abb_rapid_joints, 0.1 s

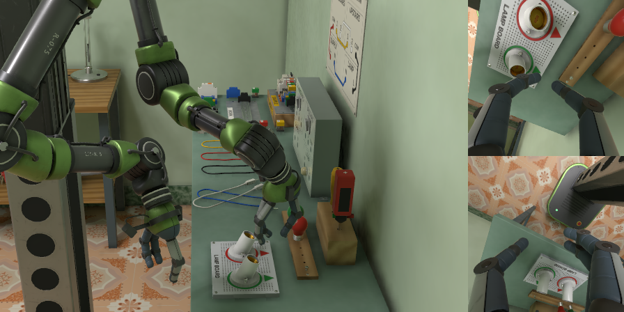R joints -42 -49 120 -40 -81 -72, 161 -244 115, 0 0 -100, -57 82 0, 56, tips 0 -37 145, 12 36 146, -12 36 147. L joints -53 13 74 -37 -79 -100, 417 -121 120, -4 -2 -100, 92 39 -4, 32, tips 0 17 146, 12 -16 146, -12 -47 147. Torso joints 816. Base. Camera 227 -1395 906, 6 91 -42, 100 -6 1
T_ROB_R: MoveAbsJ [-42.2,-49.0,120.4,-40.3,-80.6,-72.4], vmax, fine, tool0;
T_ROB_R: g_MoveTo 55.7;
T_ROB_R: Set_thumb [0.0,-37.0,145.5];
T_ROB_R: Set_index [11.5,35.5,146.4];
T_ROB_R: Set_middle [-11.5,36.1,146.5];
T_ROB_L: MoveAbsJ [-52.5,12.9,74.2,-37.0,-78.9,-99.7], vmax, fine, tool0;
T_ROB_L: g_MoveTo 31.8;
T_ROB_L: Set_thumb [0.0,17.4,145.5];
T_ROB_L: Set_index [11.5,-16.0,146.3];
T_ROB_L: Set_middle [-11.5,-47.1,146.5];
Set_torso [816.2];
Set_base [0.0,0.0,0.0];

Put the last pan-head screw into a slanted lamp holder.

T_ROB_R: MoveAbsJ [-42.7,-48.9,120.3,-40.2,-80.9,-72.0], vmax, fine, tool0;
T_ROB_R: g_MoveTo 56.3;
T_ROB_R: Set_thumb [0.0,-37.4,145.4];
T_ROB_R: Set_index [11.5,35.5,146.1];
T_ROB_R: Set_middle [-11.5,36.4,146.7];
T_ROB_L: MoveAbsJ [-47.3,18.3,62.6,-35.9,-65.1,-108.4], vmax, fine, tool0;
T_ROB_L: g_MoveTo 26.5;
T_ROB_L: Set_thumb [0.0,17.8,145.5];
T_ROB_L: Set_index [11.5,-16.2,146.3];
T_ROB_L: Set_middle [-11.5,-35.1,146.5];
